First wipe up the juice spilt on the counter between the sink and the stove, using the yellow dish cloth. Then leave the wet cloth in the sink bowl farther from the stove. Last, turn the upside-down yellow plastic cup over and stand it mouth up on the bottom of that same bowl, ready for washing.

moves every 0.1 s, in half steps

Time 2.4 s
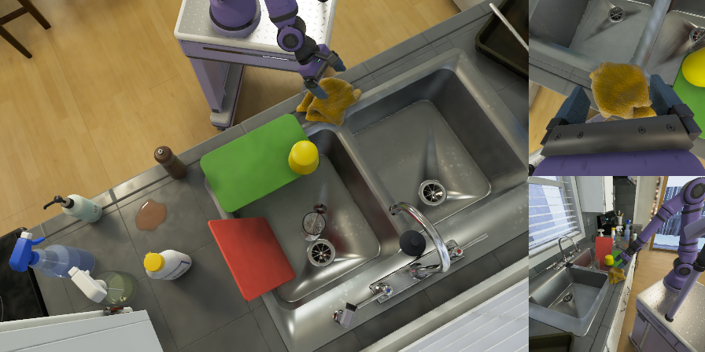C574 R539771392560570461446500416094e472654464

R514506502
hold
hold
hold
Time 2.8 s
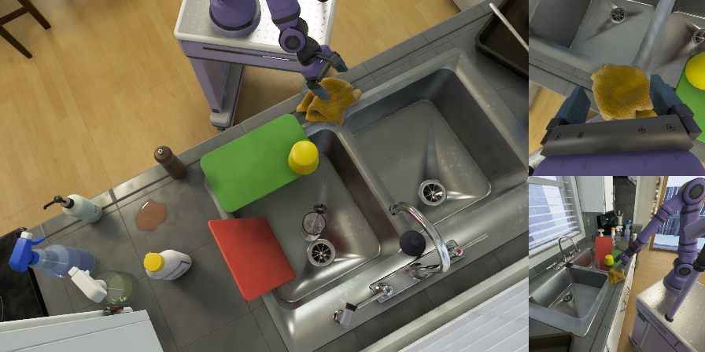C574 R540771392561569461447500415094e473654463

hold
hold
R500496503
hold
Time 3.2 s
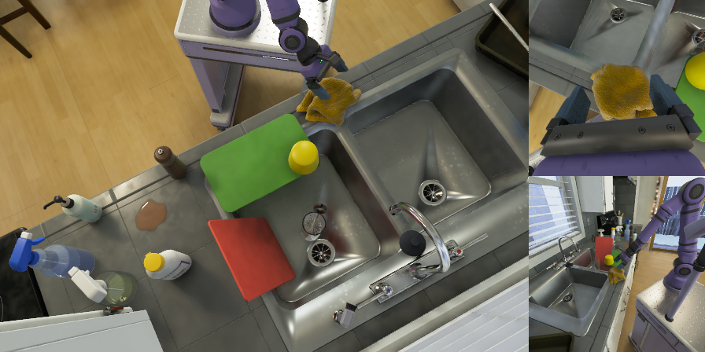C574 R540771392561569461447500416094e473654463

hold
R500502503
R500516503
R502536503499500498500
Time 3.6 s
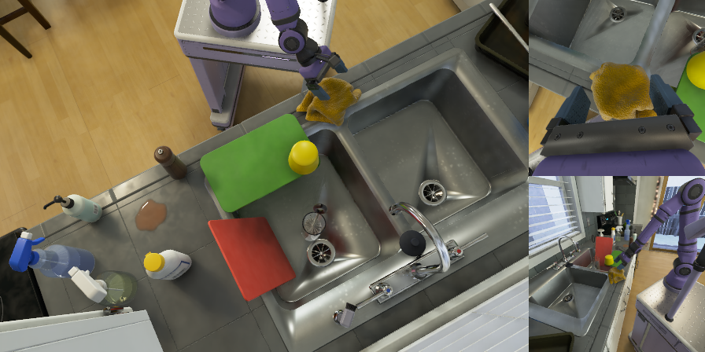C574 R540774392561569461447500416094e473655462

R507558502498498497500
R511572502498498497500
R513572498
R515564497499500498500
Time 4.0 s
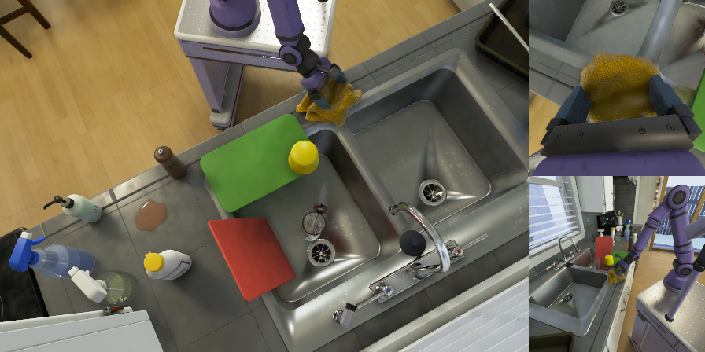C574 R543789391563567461447500415094e483660449

R514550495
R514534495
R509518499
hold
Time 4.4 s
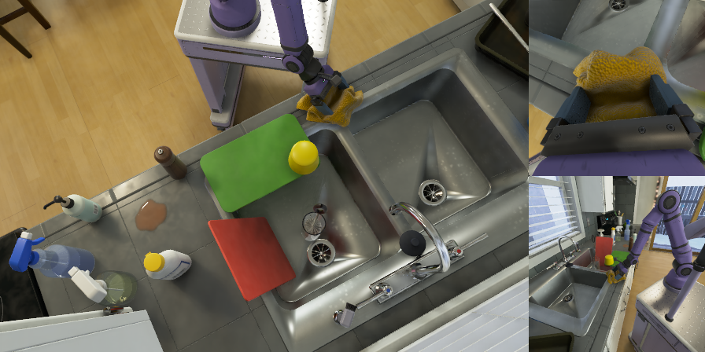C574 R545795390563567461447500415094e490665441

hold
R500498503500500500490
R500500503500500500490
R500500503500500500490
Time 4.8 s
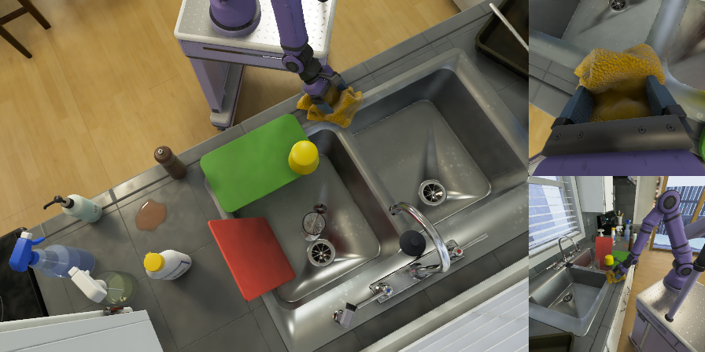C574 R545795390563567461447500415075e490665441

R501498502500500500490
R501498502500500500490
R500500503500500500490
R500500503500500500490
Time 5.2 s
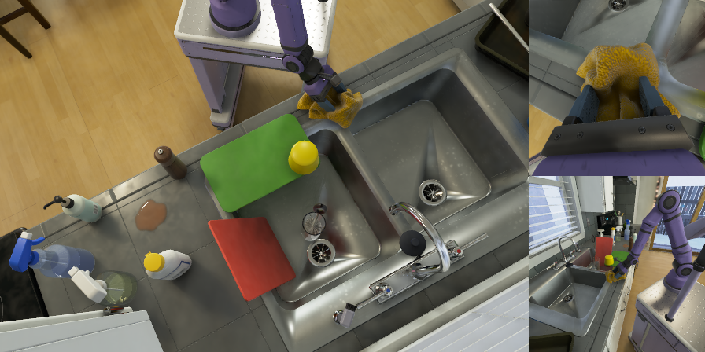C574 R545795390563567461447500415061e490665441

R500498503500500500490
R501498502500500500490
R501500502500500500490
R501500502500500500490
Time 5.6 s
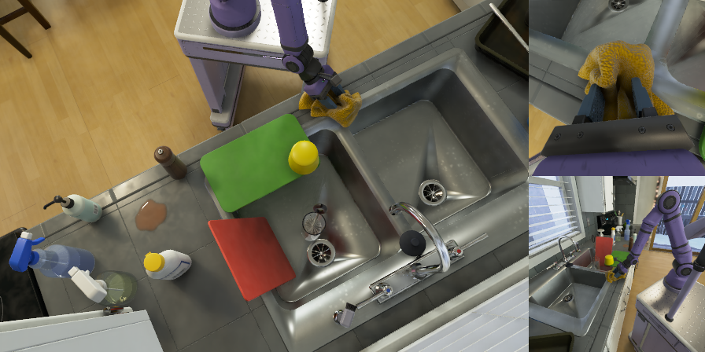C574 R545795390563567461447500415045e490665441

R500498503500500500490
R500498503500500500490
R500500503500500500490
R501500502500500500490
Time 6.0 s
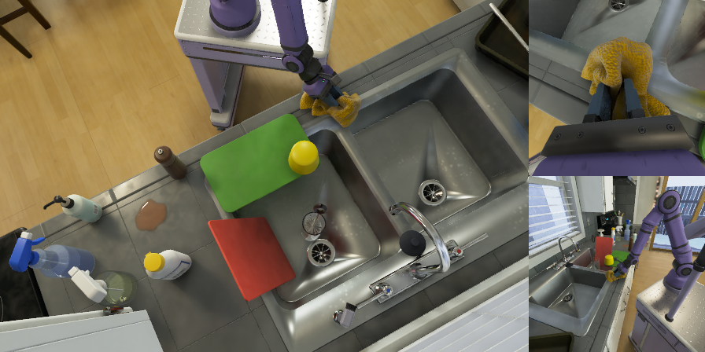C574 R545795390563567461447500415024e490665441

R501498502500500500490
R501498502500500500490
R500498503499500498492
R500498503499500498493
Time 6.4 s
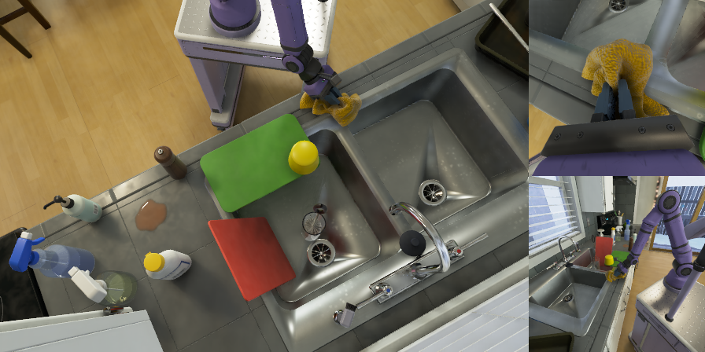C574 R545795390563567461447500415010e490665441

R500500503500500500495
R501500502500500500495
hold
R500498503
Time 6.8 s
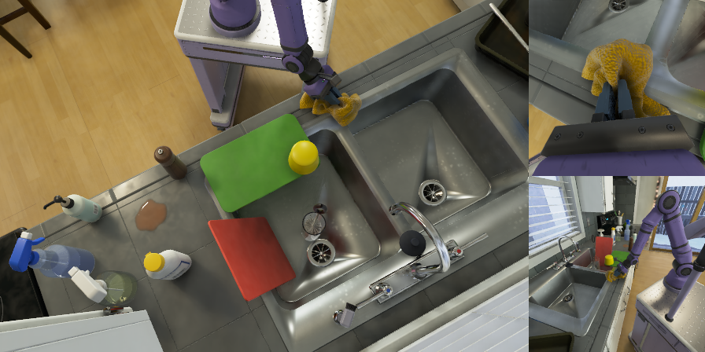C574 R545795390563567461447500415009e490666441

hold
hold
hold
R498476501
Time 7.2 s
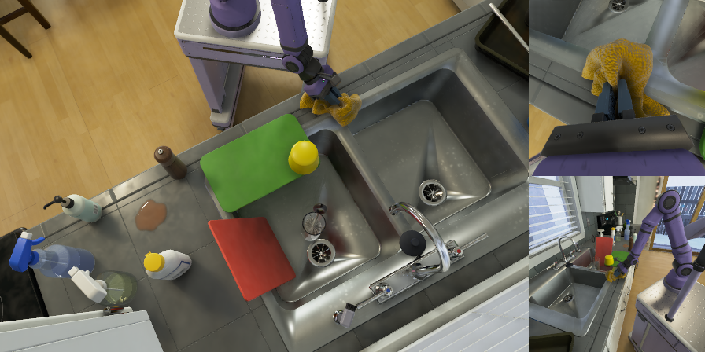C574 R545795390563567461447500415009e490666441

R494450499500502500500
R489422495500504500500
R484402492500506500500
R477394485500508500500
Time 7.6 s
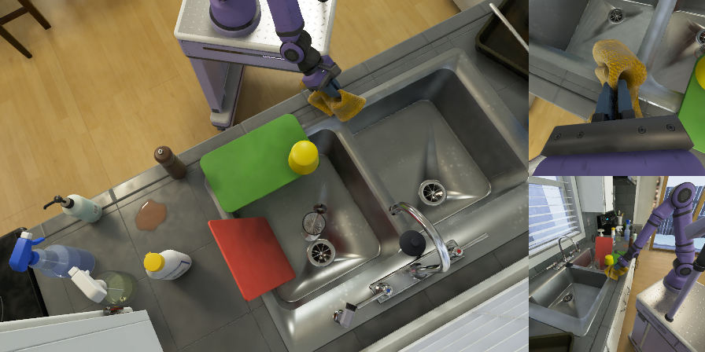C574 R542777389562567459445500417008e480658453

R466398478500512500500
R454408464499518498500
R440418452499524498500
R429434443499528498500
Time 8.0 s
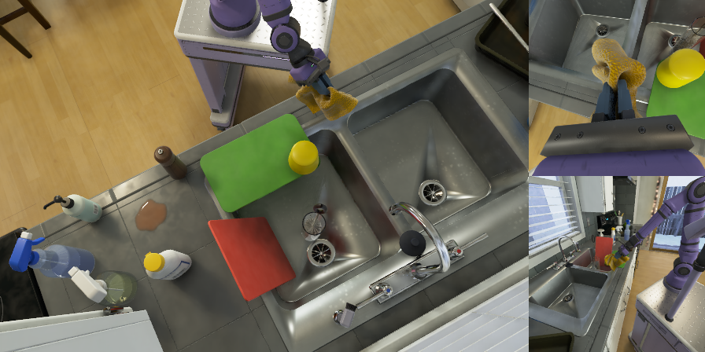C574 R531759380556566450434500425008e468653467

R421446436497530500500
R419460433497530500500
R414466434500530500500
R412470433500528500500
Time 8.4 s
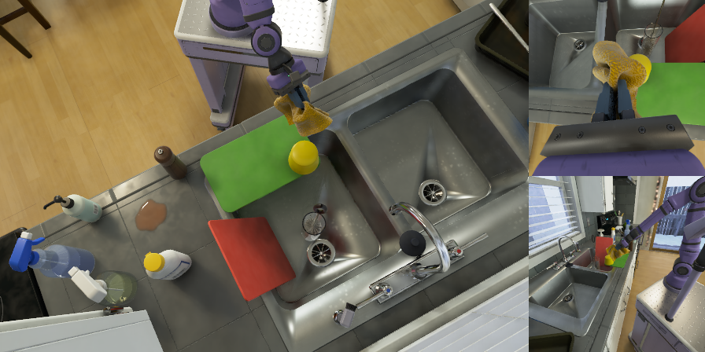C574 R514751365545566439419500441008e465652471

R410474434497524500500
R410480434497520500500
R411482436500518500500
R408486436500516500500
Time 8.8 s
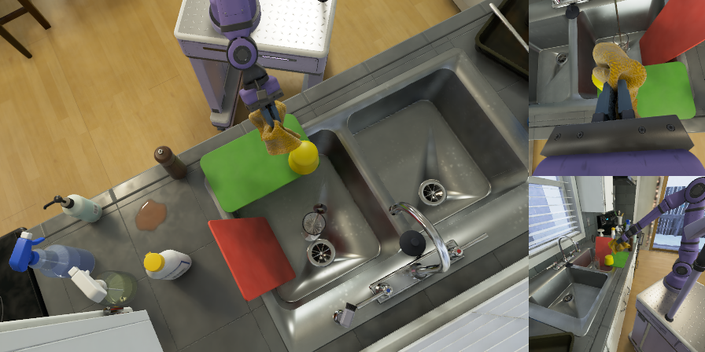C574 R494747350536565433412500453008e462653467

R410490437500514500500
R411494439500512500500
R411498439500510500500
R408500438498508501500
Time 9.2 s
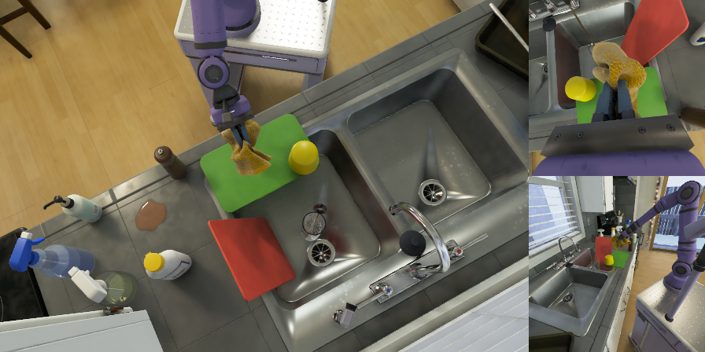C574 R475747336531565431409501459008e460655457

R409504440500506503500
R410504442501504502500
R410504442500504500500e486522441
R410506442500506500500
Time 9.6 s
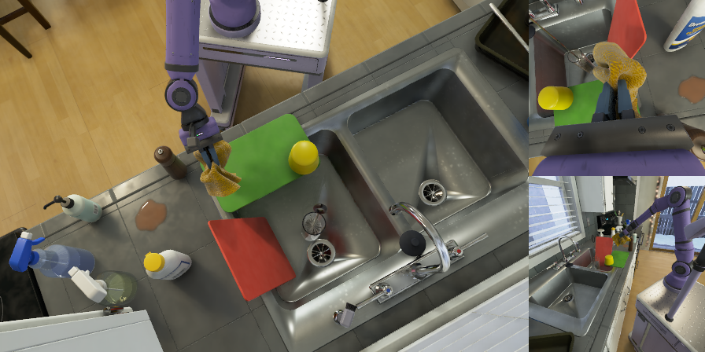C574 R455748322529566430408500462008e456659445

R410506442
R408506441501504502500
R409504440500504500500
R409504440500506500500
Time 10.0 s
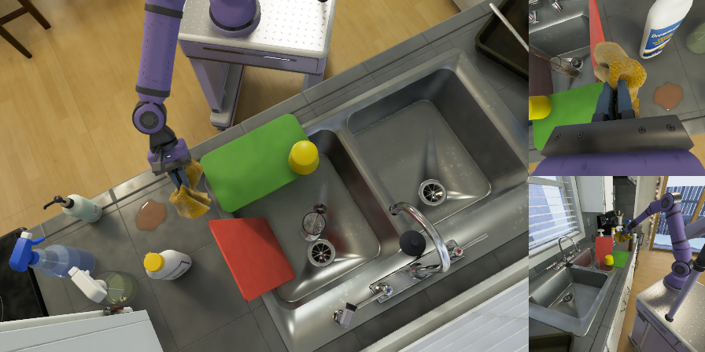C574 R435750308527566430407501464008e451666431

R409506443
R410510442500504503500
R409516443
R415532448500504500500
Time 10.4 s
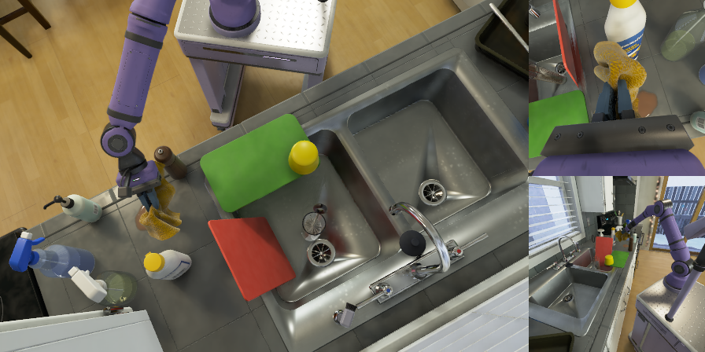C574 R416753295526567430406500466008e444676418

R417548457
R426566467500500500500
R437578479498498501500
R449590488498496501500
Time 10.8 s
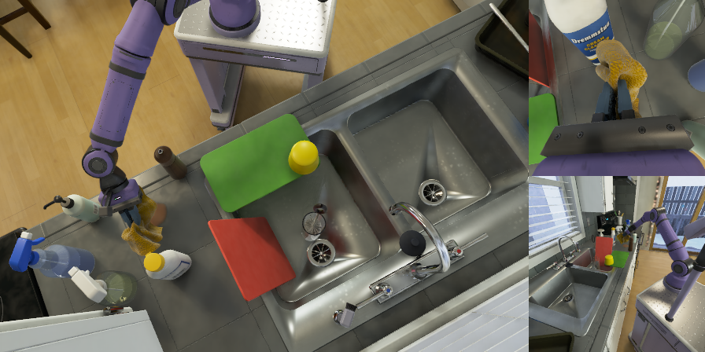C574 R401769288526567430406500465008e433689407

R459596495500496500500
R464596499500496500500
R471588501
R482566503e479540478
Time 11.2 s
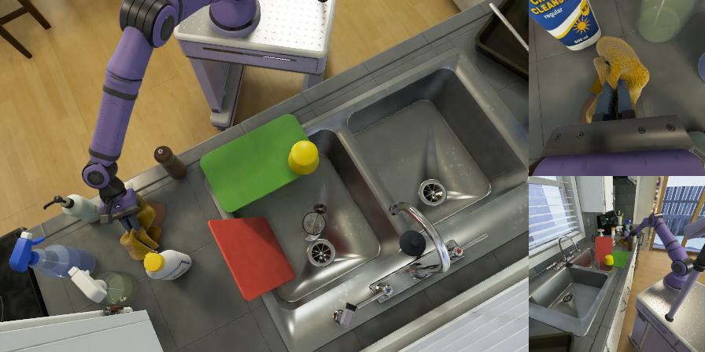C574 R393789287528567431407500462008e423701400

R495546504500500500500
R502522503
R501506502
hold
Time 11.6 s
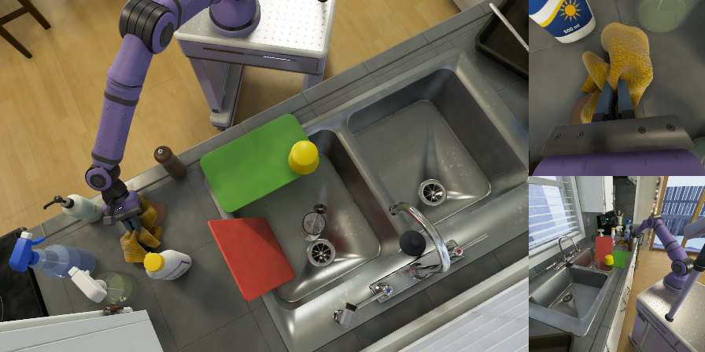C574 R393794287529567431408500462008e422704398

hold
hold
hold
R504496502
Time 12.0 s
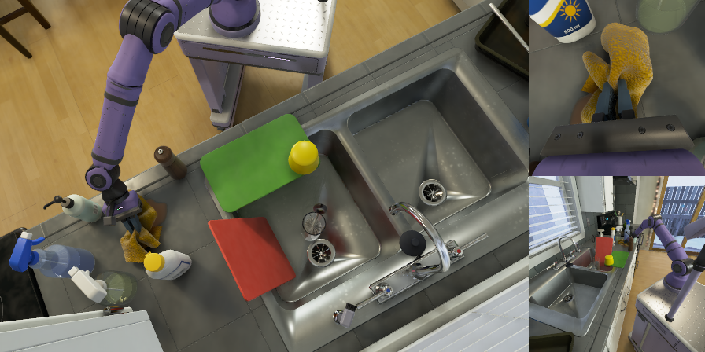C574 R393794287529567431408500462008e422704398

hold
R504496502
hold
hold
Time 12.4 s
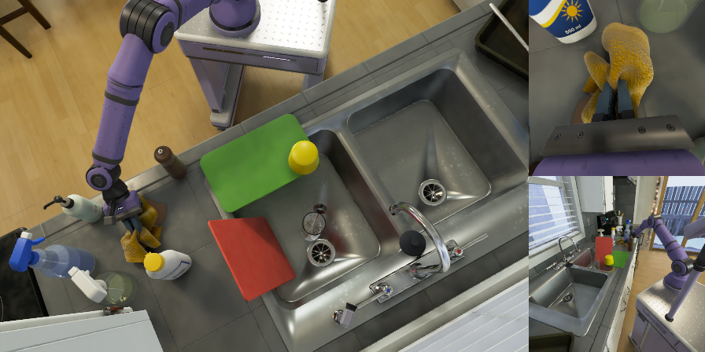C574 R393794287529567431408500462008e422704398

hold
R524502500500492500500
R549508499500484500500
R566508506500476500500
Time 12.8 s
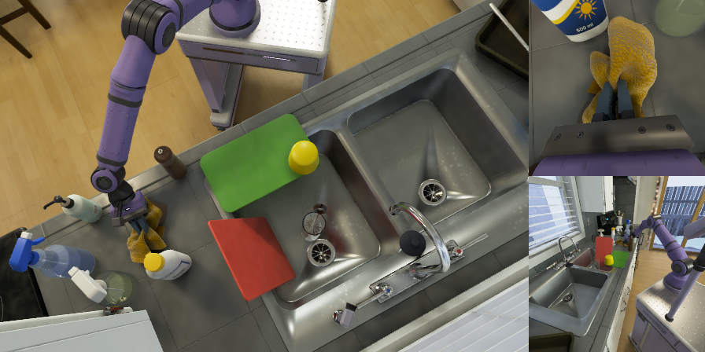C574 R400795287534567434411500455008e423704397

R571504520500472500500
R568502535500470500500
R557500550500468500500
R536500566500470500500
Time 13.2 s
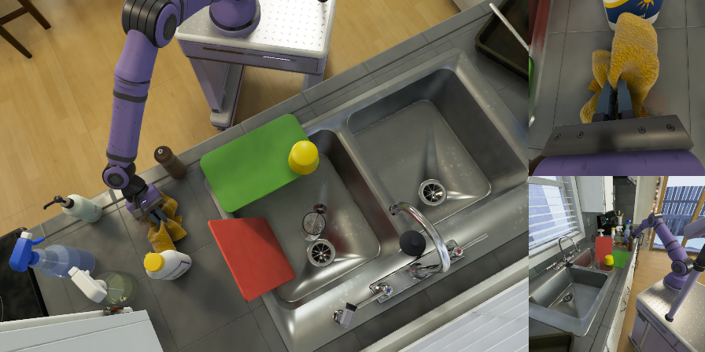C574 R413795296547567442423499437008e425701400

R513498575502474499500
R473498564502490499500
R440498546500506500500
R426500524500520500500
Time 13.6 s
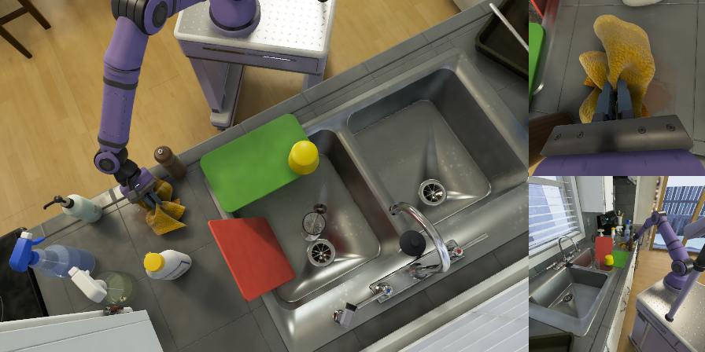C574 R405795307549567443424500435008e420696405

R432498502500526500500
R445498483500528500500e498508494
R452498468500532500500
R463498450501532502500
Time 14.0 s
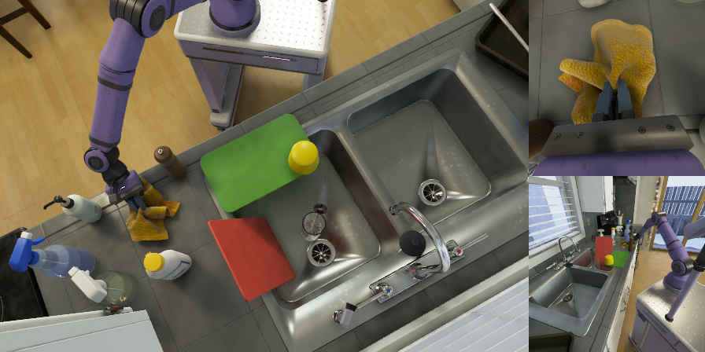C574 R393796302536567435412501452008e419698405

R476498436500528503500
R506498431498516501500
R534498435500502500500
R561496461500486500500
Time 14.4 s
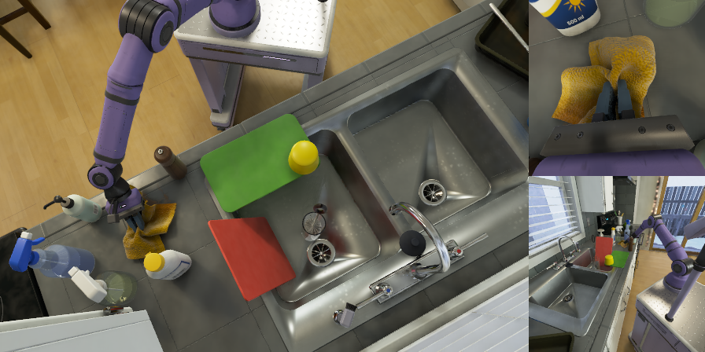C574 R396796288531567433409500458008e422704398

R571498493498476501500
R571498520497472500500
R564498540500470500500
R546498560502470499500
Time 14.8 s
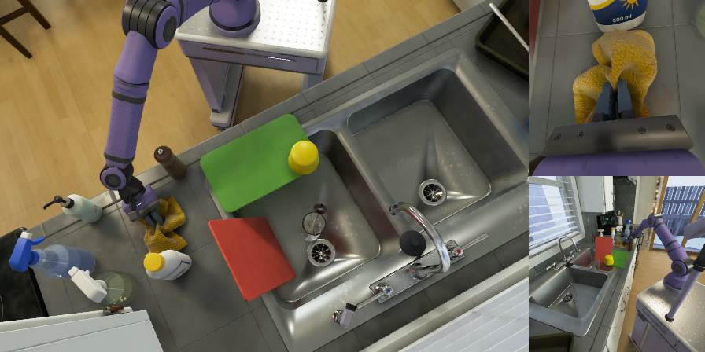C574 R410795293544567440419499441008e424702399

R527498572502472499500
R488498568
R453498551500500500500
R437498522500516500500
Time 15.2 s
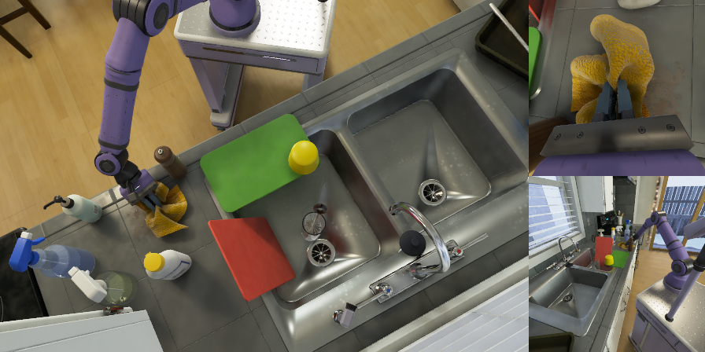C574 R405795306547567443423500436008e421696405

R441498491500526500500
R452498465500528500500
R469498451500528500500
R507498448500514500500e522522472
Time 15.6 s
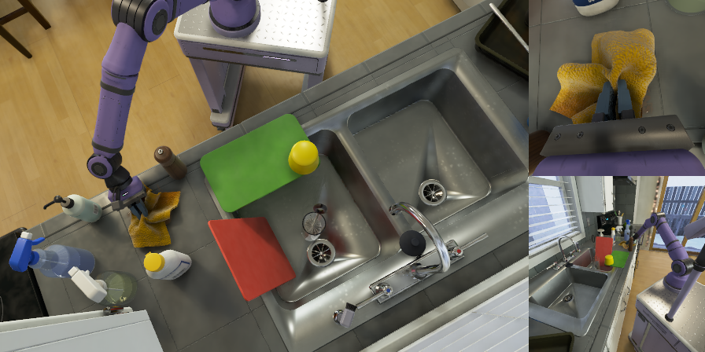C574 R397795297536567435413501451008e419699403

R541498458498496501500
R556498492498482501500
R548492529500478500500
R529470543500482500500
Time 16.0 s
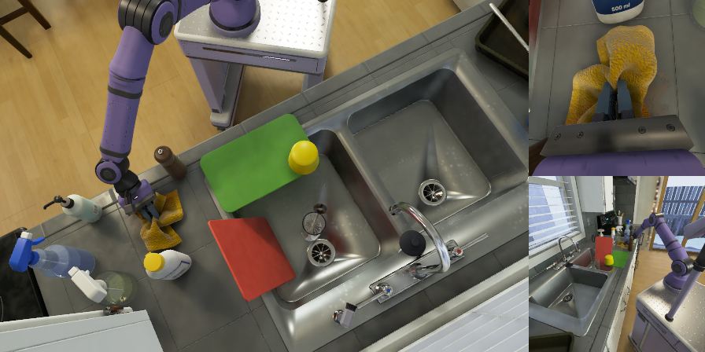C574 R406795298543567440419500441008e423700401

R508446539
R503414525
R510394510502500499500
R517386503500502500500
